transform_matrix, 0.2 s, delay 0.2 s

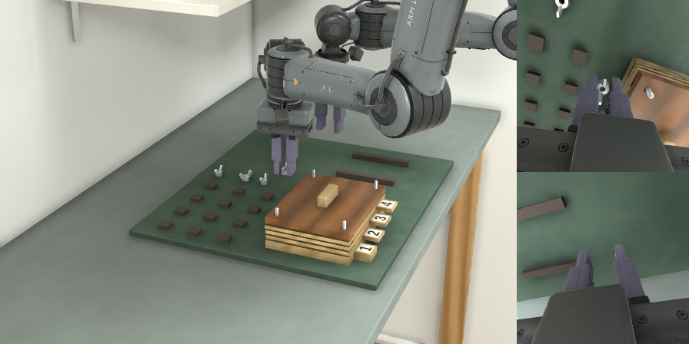R 360 -209 96, 0 0 -100, 100 -5 0, 28. L 369 5 86, 0 -1 -100, -99 -15 0, 14. Base. Camera -207 1351 737, 39 -83 -41, -91 -42 -1
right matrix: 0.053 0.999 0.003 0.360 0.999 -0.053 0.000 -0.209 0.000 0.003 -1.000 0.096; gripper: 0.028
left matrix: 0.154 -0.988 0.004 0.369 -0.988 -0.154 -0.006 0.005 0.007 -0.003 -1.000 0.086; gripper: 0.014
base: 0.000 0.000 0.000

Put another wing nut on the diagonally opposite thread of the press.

right matrix: 0.295 0.956 0.000 0.424 0.956 -0.295 -0.002 -0.129 -0.002 0.001 -1.000 0.079
left matrix: 0.368 -0.930 -0.002 0.340 -0.930 -0.368 0.004 0.091 -0.004 0.001 -1.000 0.117; gripper: 0.009
